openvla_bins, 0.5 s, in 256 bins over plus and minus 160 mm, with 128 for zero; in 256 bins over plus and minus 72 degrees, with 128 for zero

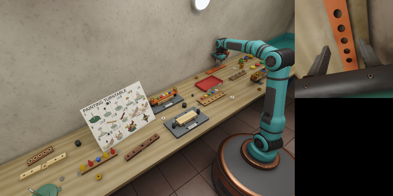R 689 -322 1516, 11 77 63, -51 -51 70, 56. Base. Camera 840, -11 -76 -64

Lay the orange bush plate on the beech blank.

131 147 144 129 128 129 129 128 128 128
